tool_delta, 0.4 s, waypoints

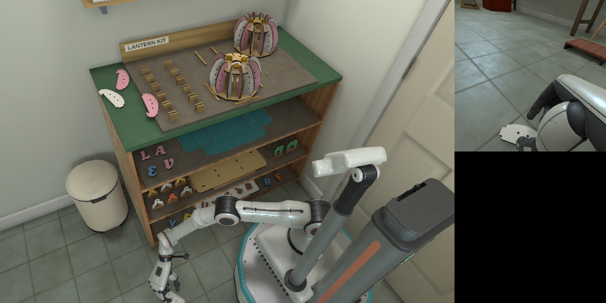R -157 1634 482, 35 91 -22, -54 0 -84, 22, tips 21 36 177, 21 97 178, 9 62 105, -14 57 94, -31 56 84. Base. Camera 1699, 5 75 65, 100 -7 0

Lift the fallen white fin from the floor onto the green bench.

R494501510500500500501t500500500i499501500m500500500r500500500l501500500
